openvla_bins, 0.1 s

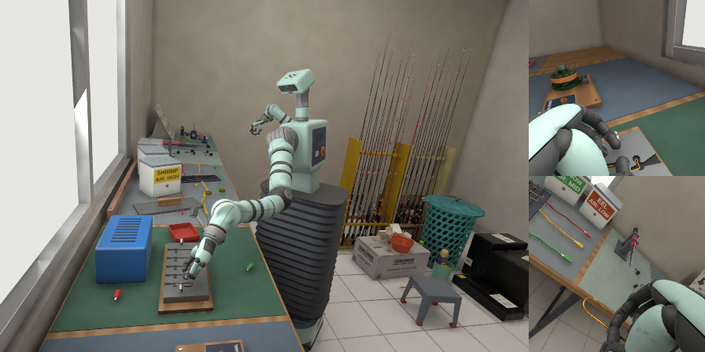R -63 -270 2113, -11 95 29, -99 -11 -1, 0, tips 15 33 90, 16 44 92, 5 38 54. L -214 261 835, -68 73 5, -26 -31 92, 4, tips 15 -27 90, 15 -51 92, 6 -36 62. Base. Camera 569, 12 -95 -29

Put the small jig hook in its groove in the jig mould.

128 128 128 128 128 128 2 128 128 128 128 128 128 128 128 128 126 112 137 129 137 127 16 128 128 128 128 128 128 128 128 128 128 128 128
